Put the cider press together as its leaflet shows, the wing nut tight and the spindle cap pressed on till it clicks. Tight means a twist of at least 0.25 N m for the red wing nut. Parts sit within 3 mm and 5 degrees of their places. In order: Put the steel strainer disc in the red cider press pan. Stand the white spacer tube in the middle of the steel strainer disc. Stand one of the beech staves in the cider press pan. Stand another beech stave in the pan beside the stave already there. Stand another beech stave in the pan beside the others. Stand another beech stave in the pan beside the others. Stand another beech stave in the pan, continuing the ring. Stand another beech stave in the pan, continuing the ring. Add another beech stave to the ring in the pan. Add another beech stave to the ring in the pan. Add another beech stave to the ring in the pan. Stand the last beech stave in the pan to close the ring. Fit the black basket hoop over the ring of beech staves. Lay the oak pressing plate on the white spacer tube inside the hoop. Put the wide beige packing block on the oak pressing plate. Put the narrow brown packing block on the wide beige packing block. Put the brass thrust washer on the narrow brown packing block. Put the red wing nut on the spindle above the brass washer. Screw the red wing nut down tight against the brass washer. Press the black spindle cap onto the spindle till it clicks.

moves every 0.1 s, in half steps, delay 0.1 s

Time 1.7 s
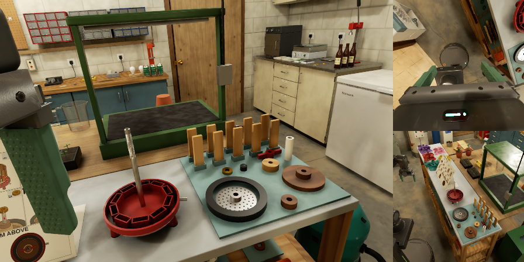C523 R474526265500600500515500599110e555453223

hold
B500499498
B502498491
B504495482
B505493473
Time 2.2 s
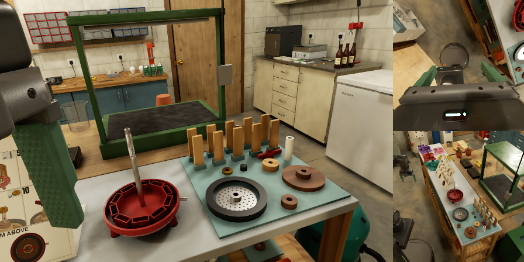C523 R474526267500600500517500599110e555453223

B506490465
B508488457
B510486449
B511484442
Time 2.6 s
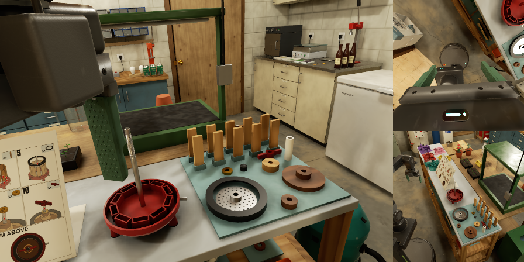C523 R478526281500600500528500596110e553453228

B511482437
B512481431
B513479426
B514478423
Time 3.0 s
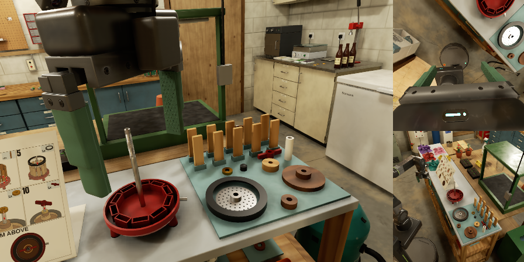C523 R487526306500600500547500588110e550453238

B514478421
B514477419
B514477418
B514477418
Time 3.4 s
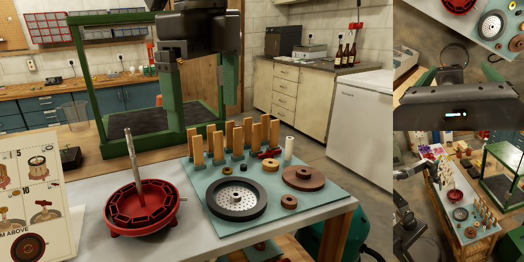C523 R505526332500600500567500575110e550453251

B514478420
B514478423
B513479426
B512480430
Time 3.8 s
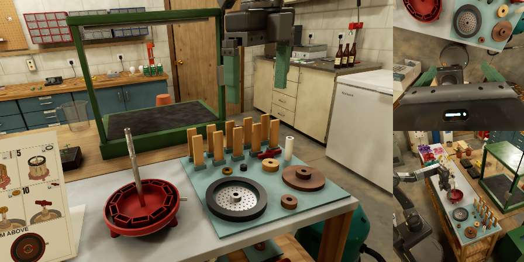C523 R529526353500600500582500557110e553453263

B512482435
B511484441
B509486448
B508488455
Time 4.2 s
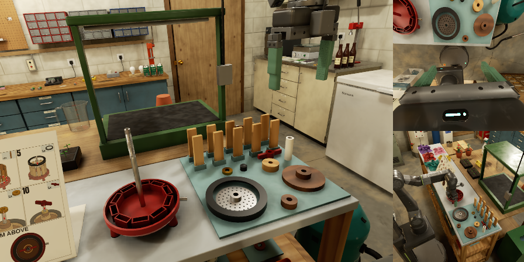C523 R551526365500600500592500540110e558453273

B507490463
B506492471
B504494480
B502497489
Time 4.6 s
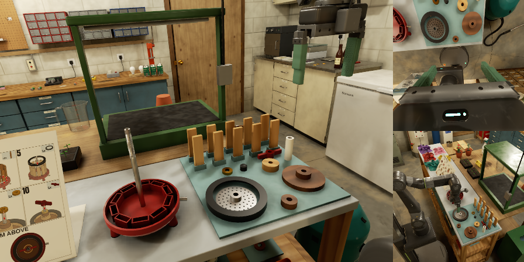C523 R564526370500600500595500530110e561453278

hold
hold
hold
hold
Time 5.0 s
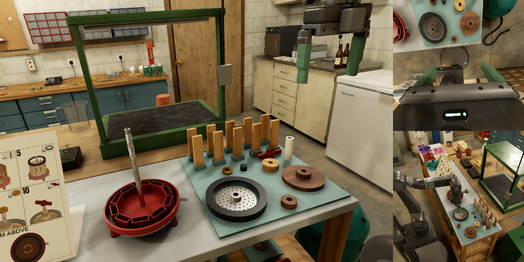C523 R565526370500600500596500529110e562453279

R500500500 E501500
E513502
E538506
E571511
E603515
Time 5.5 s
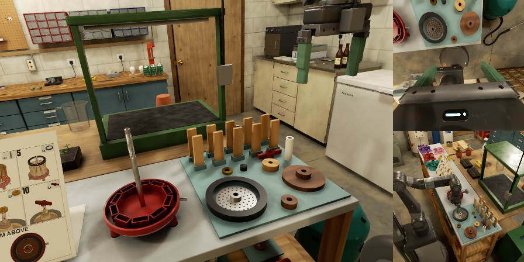C523 R565526370500600500596500529110e562453279

E629519
E645522
E651523
E645522
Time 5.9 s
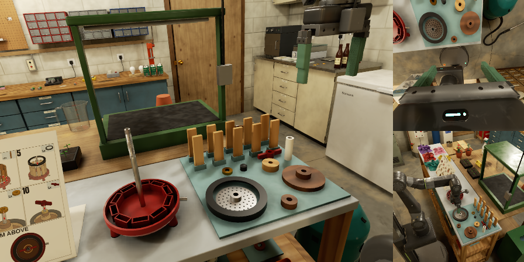C523 R565526370500600500596500529110e562453279

E627519
E600515
E566509
hold
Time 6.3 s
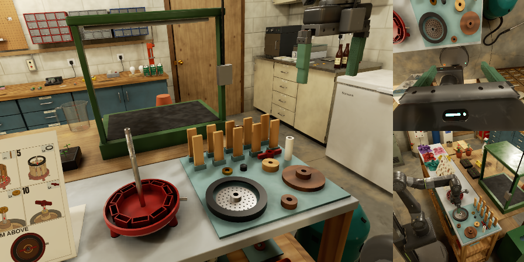C523 R565526370500600500596500529110e562453279

hold
hold
hold
hold
hold
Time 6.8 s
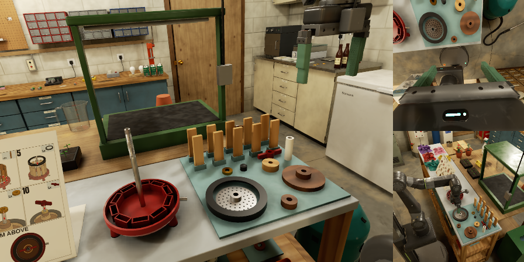C523 R565526370500600500596500529110e562453279

R497504500498498499460
R485524504494492498460
R471548506488484496460
R459568512482478494500
R453580512479474492463
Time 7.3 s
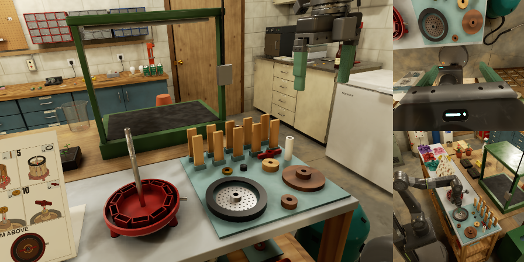C523 R562531370502600495594500535091e562453283

R449586514478470489500
R448586513480470487500
R450586513480470487500
R452586514481470486500
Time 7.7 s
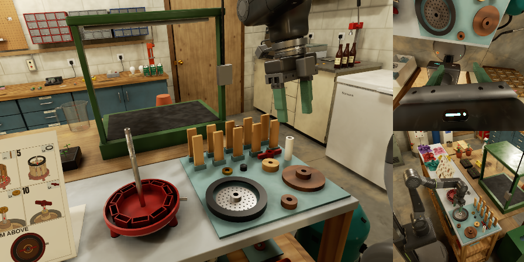C523 R551549374513597481584500554062e556454302

R451586516482470484500
R449584514482470484500
R451584516483472482500
R454584515483472482500
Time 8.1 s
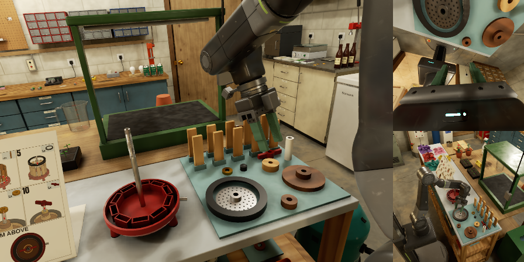C523 R540568377530591471570500572054e542460322

R454584515484470481500
R454582518487470480500
R456576515489472482500
R462568514492476484500
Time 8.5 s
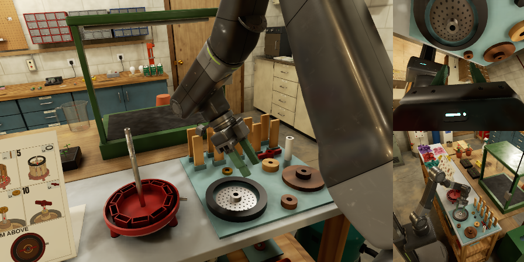C523 R530587381550581470552500585054e524473339

R472554511495482486500
R481538508496486489500
R489518504
hold
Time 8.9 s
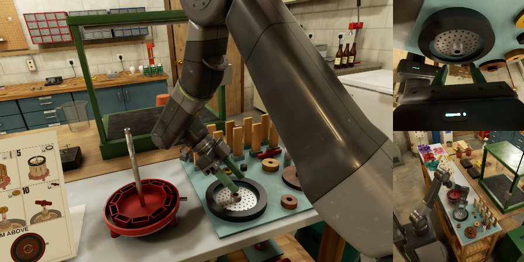C523 R523599384563573474539500592054e511485346

hold
hold
hold
hold
R504498498
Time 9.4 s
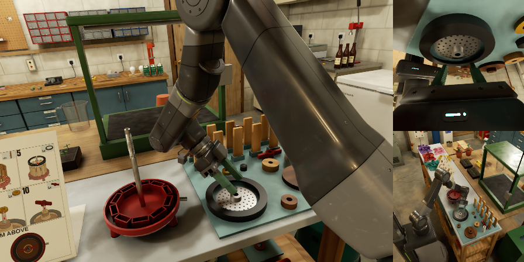C523 R522600384563573474538500592054e510486347

hold
R504498498
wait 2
R501520498
R501542498
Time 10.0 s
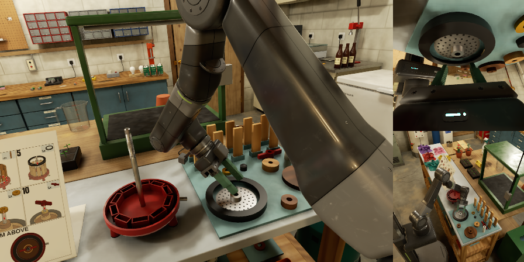C523 R523600384563573474538500592054e510485347

R501544498
R501534498
R502518497
hold
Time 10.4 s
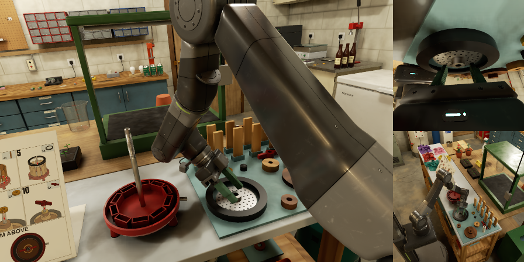C523 R522608384563573474538500592054e507490350

hold
R503498500500500500460
R503498500500500500460
R501500498500500500460
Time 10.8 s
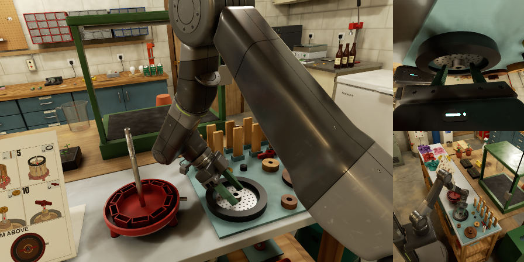C523 R523609384563573474538500592050e507491350

R501500498500500500461
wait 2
R501494498
R501470498
R501438498500498500500
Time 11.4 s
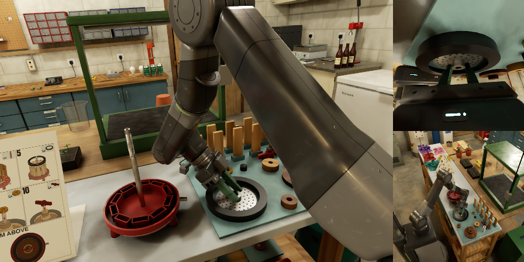C523 R523608384563573474538500592031e507491350

R498410499502494501500
R496392499500490500500
R493386500500484500500
R490388500500478500500
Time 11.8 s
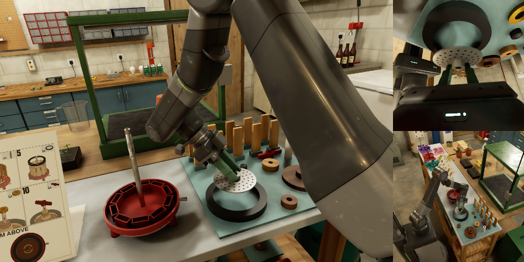C523 R522588384564573478533500594031e513480342

R487392500498470499500
R484394501500466497500
R480398500501464498500
R478402499500462500500
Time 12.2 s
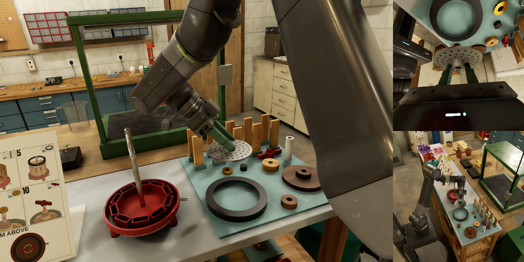C523 R518565384568573493510500599031e520470329

R474410498500462500500
R465418496500462500500
R455430494500462500500
R444442491500462500500
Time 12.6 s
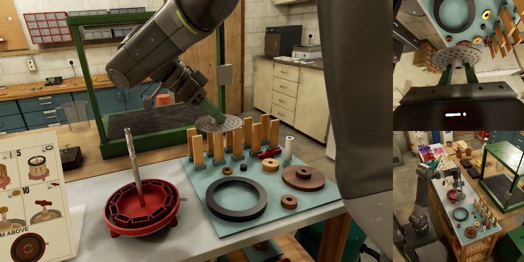C523 R511546384567573513481500598031e526463317

R431460488500462500500
R418476486500462500500
R405490484500464500500
R396496482500468500500
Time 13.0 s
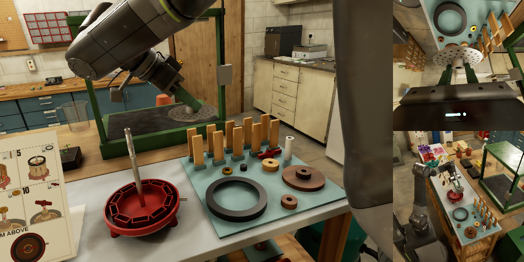C523 R494539382561573531454500589031e525461310

R392498481500474500500
R393500482502482501500
R400502483502490501500
R412504484
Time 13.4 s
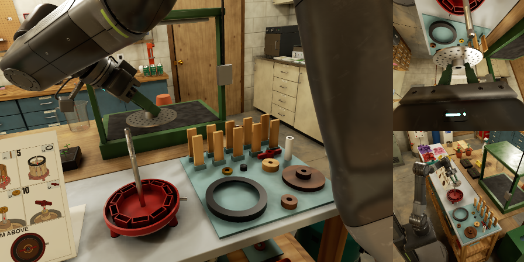C523 R471539378554573541439500580031e514465308

R438510489
R465516494
R490510497
hold
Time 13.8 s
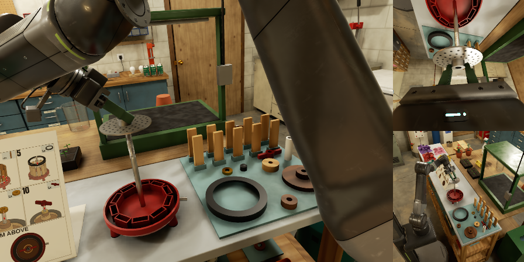C523 R458542376554573542439500579031e504471309

R503496500
hold
R501498498
R503500500
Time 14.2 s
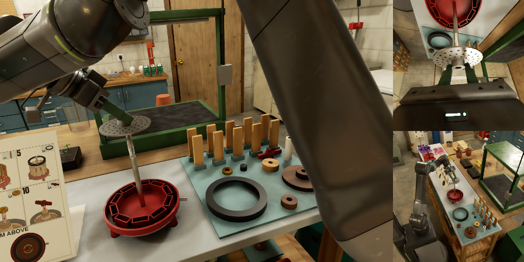C523 R458542376554573542439500579031e503472309

R503504500
R503508500
R504508498
R504508498
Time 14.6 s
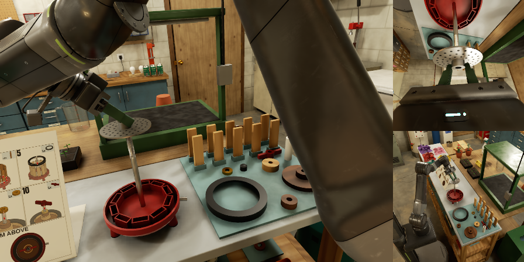C523 R458544376554573542439500579031e503472309

R503506500
R503504500
hold
hold
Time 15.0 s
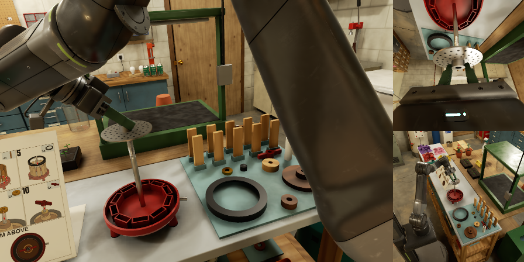C523 R458546376554573542439500579031e502473310

R501526498
R501558498
R501582498
R501592498
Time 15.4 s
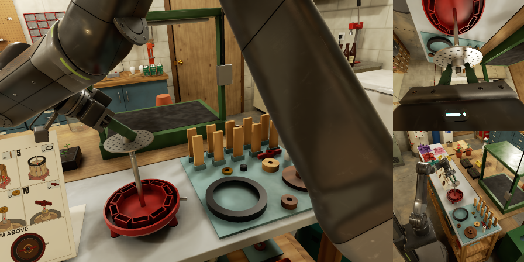C523 R458554376554573542439500579031e500474310

R503598500
R503598500
R501596498
R501596498
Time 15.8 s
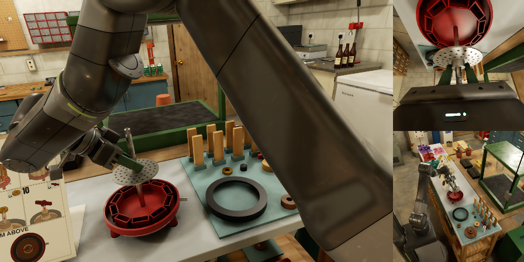C523 R458576376554573542439500579031e493481313

R501592498
R501586498
R501566498
R503546500500500500515
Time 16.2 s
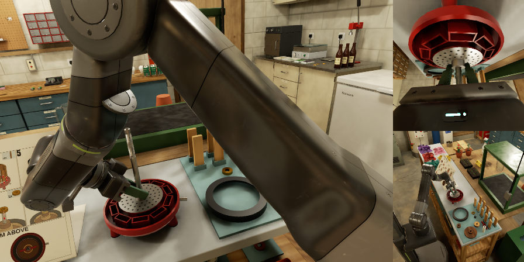C523 R458596376554573542439500579031e484490316

R503522500
hold
hold
hold
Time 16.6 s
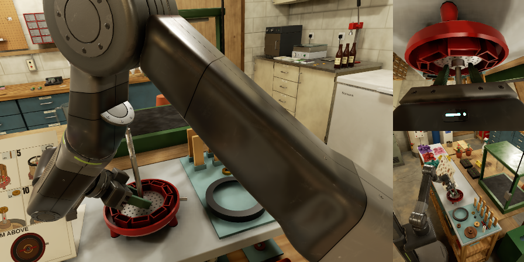C523 R458601376554573542439500579046e481493317

hold
R485482484
R467464468
R457446448
R460438433
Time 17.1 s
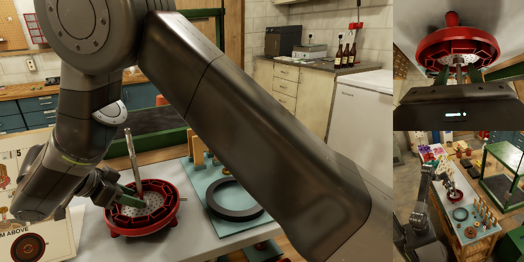C523 R453596372554573542439500579046e481492315

R486444429
R520456437
R560472457
R590486480
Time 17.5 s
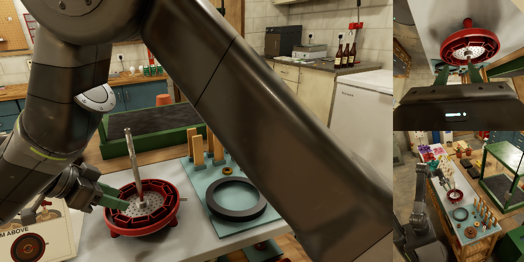C523 R452585358554573542439500579046e485486305

R609494512
R617498538
R614500558
R610498567
